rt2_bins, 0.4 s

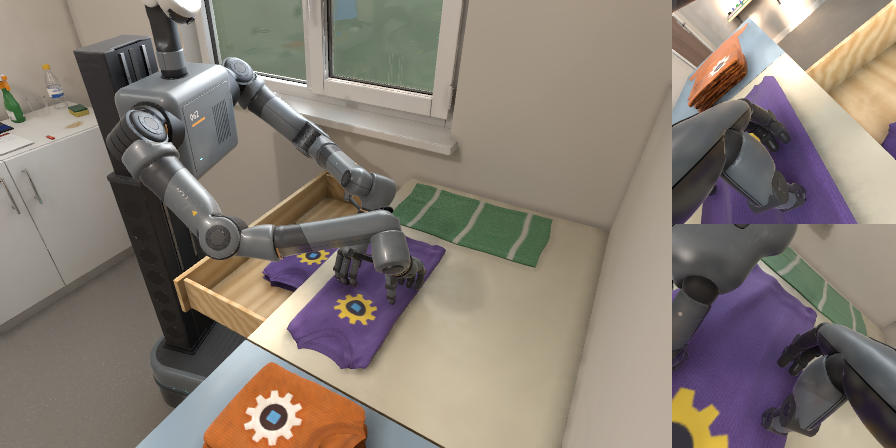R 671 -151 162, -1 1 -100, 27 96 1, 54, tips 17 12 123, 27 82 124, 6 82 125, -16 82 121. L 538 -111 161, 0 1 -100, 27 96 1, 53, tips 17 -12 123, 27 -82 124, 6 -82 124, -16 -82 121. Base. Camera 765 -951 911, -25 78 -57, 96 29 -2

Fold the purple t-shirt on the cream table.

0 128 128 126 128 128 127 113 128 128 128 128 128 128 128 128 128 128 128 128 128 128 126 128 128 128 113 128 128 128 128 128 128 128 128 128 128 128 128 128 128 128
